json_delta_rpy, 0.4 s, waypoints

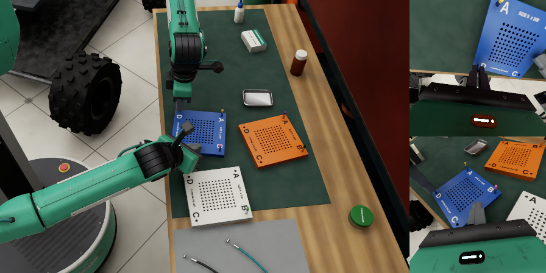R 557 308 892, -1 79 -61, 100 1 0, 0. L 434 384 910, -7 -5 -100, 63 -77 0, 5. Camera 926 -186 1756, -35 50 -80, 79 62 4

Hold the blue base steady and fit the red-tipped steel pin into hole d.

{"right": {"position": {"x": 0.4, "y": -0.4, "z": -5.4}, "rotation": {"roll": -0.7, "pitch": 0.1, "yaw": 0.0}}, "left": {"position": {"x": -0.8, "y": -0.5, "z": -7.6}, "rotation": {"roll": 0.0, "pitch": 0.2, "yaw": 0.0}, "grip": 0.00}}
